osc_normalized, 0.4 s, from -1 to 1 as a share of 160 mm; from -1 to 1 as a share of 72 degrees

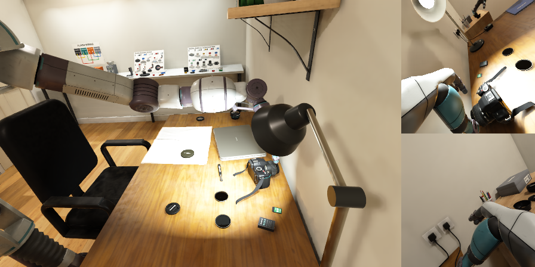R 460 -578 916, 88 32 -35, 39 -90 17, 119, tips 21 -14 152, 30 130 154, 6 130 155. L 894 200 864, 18 1 -98, -5 100 0, 53, tips 21 -7 154, 21 -108 155, 8 -54 93. Base. Camera 571 -462 1348, 7 88 -47, 99 -13 -9

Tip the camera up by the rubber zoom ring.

[0.000, 0.000, 0.000, 0.000, 0.000, 0.000, -1.00, 0.000, 0.000, 0.000, 0.000, 0.000, 0.000, 0.000, 0.000, 0.000, -0.002, 0.000, -0.035, 0.000, 0.000, 0.000, 0.11, 0.000, 0.000, 0.000, 0.000, 0.000, 0.000, 0.000, 0.000, 0.000, 0.000, 0.000, 0.000]
